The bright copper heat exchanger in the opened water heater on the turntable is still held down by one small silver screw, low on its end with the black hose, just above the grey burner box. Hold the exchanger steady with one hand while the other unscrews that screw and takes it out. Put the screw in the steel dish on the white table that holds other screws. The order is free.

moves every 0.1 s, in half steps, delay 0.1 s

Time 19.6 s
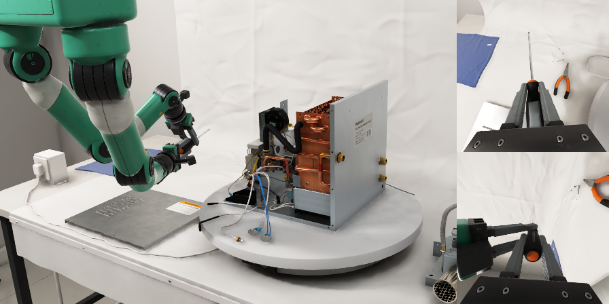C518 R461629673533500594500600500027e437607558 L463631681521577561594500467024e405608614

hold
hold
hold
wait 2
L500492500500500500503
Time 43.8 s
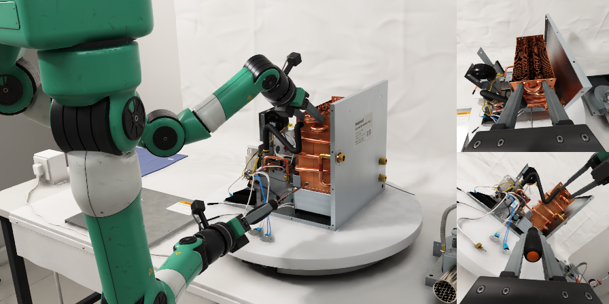C518 R514630536562500579556430456027e457619430 L547587570550558564579500438041e463576518

R500500502436500421500
hold
R502500502486500484500
hold
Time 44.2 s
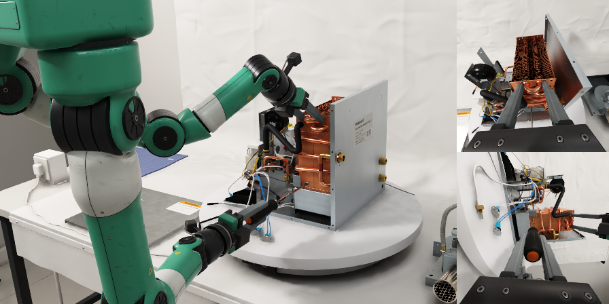C518 R514630536562500578514402489027e457619431 L547587570550558564579500438041e463576518

hold
hold
hold
R497500495
R493500491505500507500
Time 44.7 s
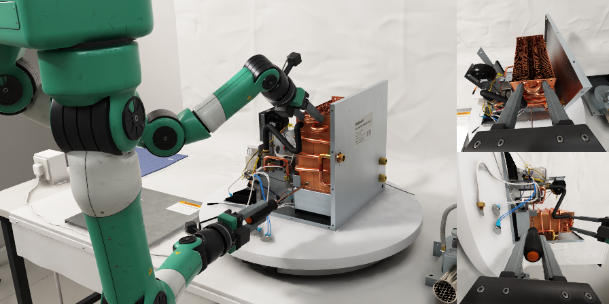C518 R514630536562500578510401492027e457619431 L547587570550558564579500438041e463576518

R493500491529500536500
R495500495557500570500
R498498500579500600500
R500498500590500611500
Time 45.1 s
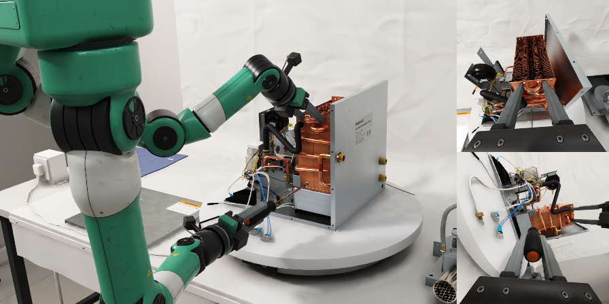C518 R513630535562500578532408475027e457620429 L547587570550558564579500438041e463576518

R502498500591500615500
R502498500593500616500
R502500502593500616500
R500500502593500616500
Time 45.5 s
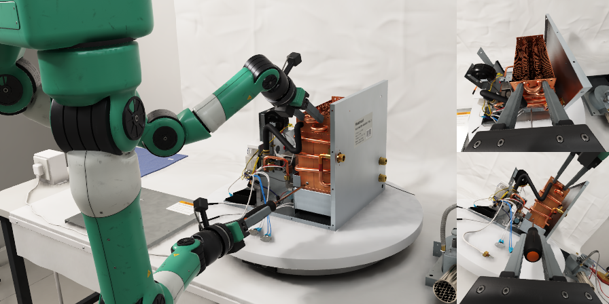C518 R513630535562500579574467442027e456620429 L547587570550558564579500438041e463576518

R500500502591500617500
R500498500591500617500
R500498500591500617500
R500498500593500618500
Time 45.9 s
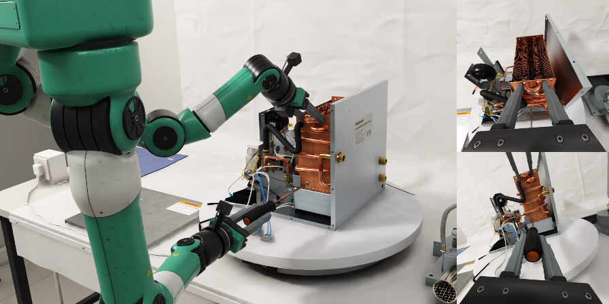C518 R512630535562500579570547446027e456620429 L547587570550558564579500438041e463576518

R500500500593500618500
R500500500593500618500
R502500500591500617500
R502500502591500617500
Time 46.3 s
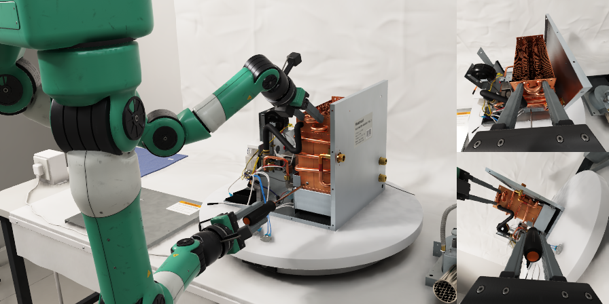C518 R512630535561500579519597485027e456620429 L547587570550558564579500438041e463576518

R502500502591500617500
R500500502593500618500
R500500500593500618500
R500498500593500618500
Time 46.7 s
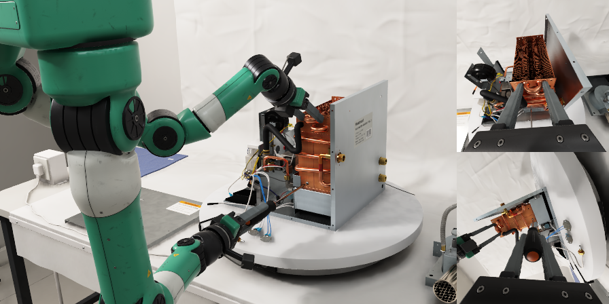C518 R512630535561500579456583534027e456620429 L547587570550558564579500438041e463576518

R500498500591500617500
R502498500591500617500
R500500502591500617500
R502500502593500618500
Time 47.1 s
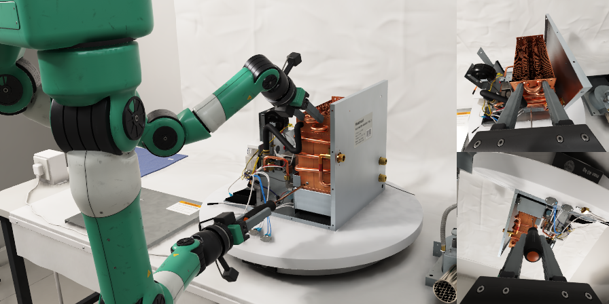C518 R512630535562500579422515561027e456620429 L547587570550558564579500438041e463576518

R500500502593500618500
R500500500593500616500
R500500500591500615500
R502500500588500611500
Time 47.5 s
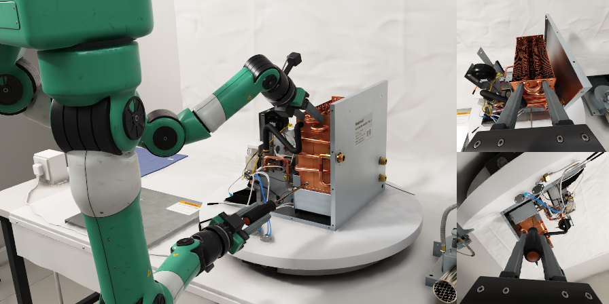C518 R512630535562500579439437548027e457620429 L547587570550558564579500438041e463576518

R503500505564500581500
R505498507536500545500
R507498509
R505500507498500498500
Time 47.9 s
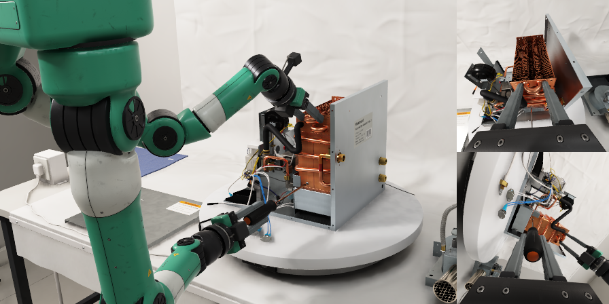C518 R513630536562500579474406520027e457620430 L547587570550558564579500438041e463576518

R503500505473500464500
R502500502443500428500
R502498502421500400500
R502498502412500387500
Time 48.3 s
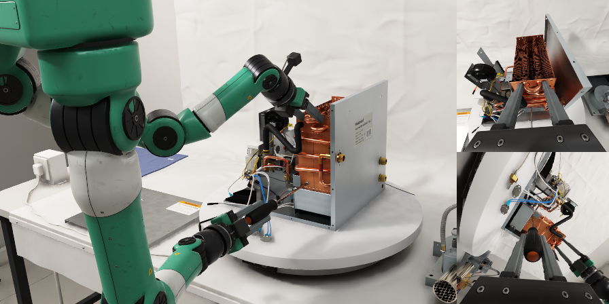C518 R513630536562500579454418536027e457619430 L547587570550558564579500438041e463576518

R500500500409500385500
R500500500409500383500
R500500500409500383500
R500498500409500383500
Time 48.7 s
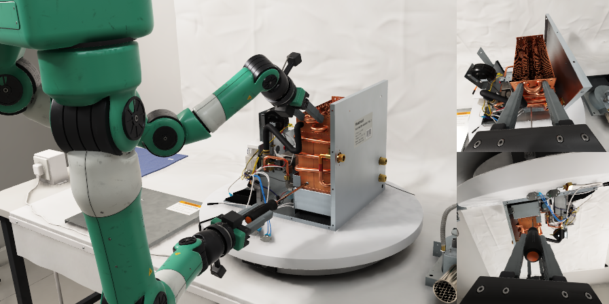C518 R513630536562500579422486561027e457619430 L547587570550558564579500438041e463576518

R502500500409502383500
R500498502407502382500
R500500502407502382500
R500498502407500384500
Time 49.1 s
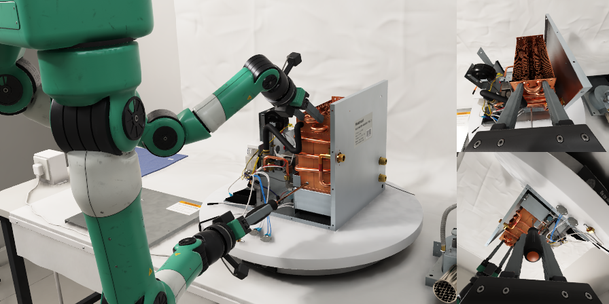C518 R514630536562500579440564548027e457619430 L547587570550558564579500438041e463576518

R502500500409500385500
R502498500409500383500
R500500500409500383500
R500498502407500382500
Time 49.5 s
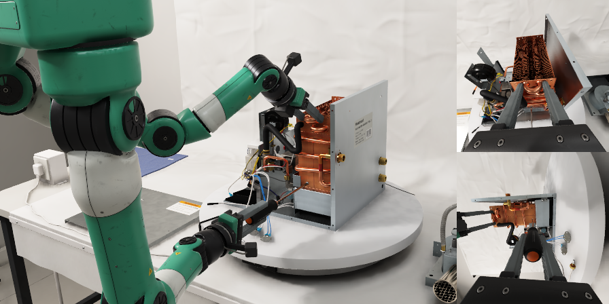C518 R514630536562500579496600503027e457619430 L547587570550558564579500438041e463576518

R500498502407500382500
R500498500407500382500
R500500500409500383500
R500500500409500383500
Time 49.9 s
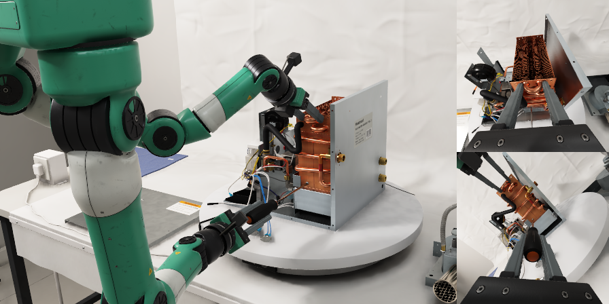C518 R514630536562500578556570456027e457619431 L547587570550558564579500438041e463576518

R502500502409500383500
R502498502407500382500
R502498502407500382500
R500498500407500384500
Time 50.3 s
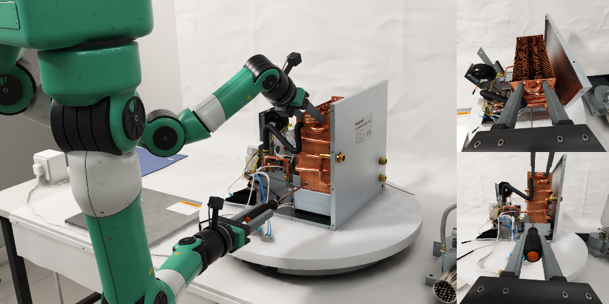C518 R514630536562500578578495438027e457619431 L547587570550558564579500438041e463576518

R500500500407500382500
R500500500407500382500
R500500500407500382500
R500500502412500389500
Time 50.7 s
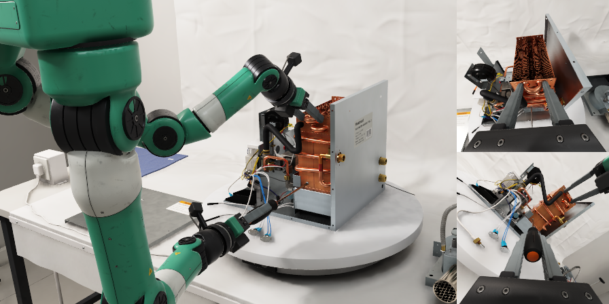C518 R514630536562500578550423461027e457619431 L547587570550558564579500438041e463576518

R500500502436500421500
hold
R502498500488500484500
R502498500
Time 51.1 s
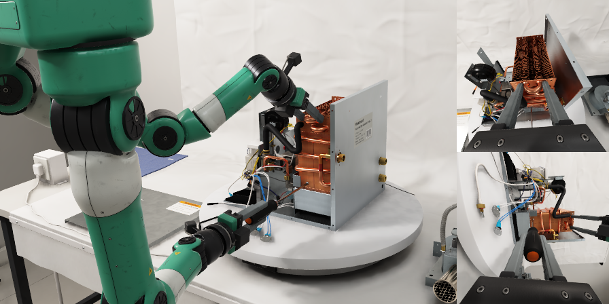C518 R513631536562500578511401492027e457619431 L547587570550558564579500438041e463576518

hold
hold
hold
R497500495
R491500491503500505500
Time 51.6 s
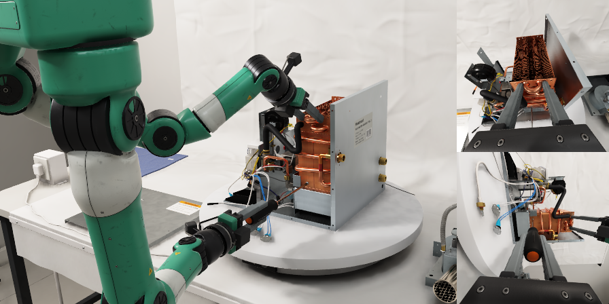C518 R514630536562500578510401492027e457619431 L547587570550558564579500438041e463576518

R491500491527500536500
R495500495557500570500
R500498500579500600500
R500498500590500611500
